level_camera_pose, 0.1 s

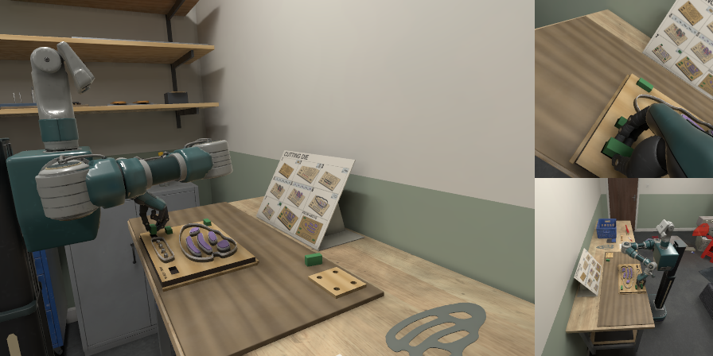R -405 351 1055, -18 98 7, 86 12 50, 12, tips 15 33 125, 23 61 125, 6 60 125, -10 43 56, -22 42 51. Base. Camera 416, -1 19 98, 100 5 0
R399588514482598507586512550012t500500500i500500500m500500500r500500500l500500500 B500500500

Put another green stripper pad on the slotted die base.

R399589514482598507586512550000t501518494i499492497m500491496r500499500l501500500
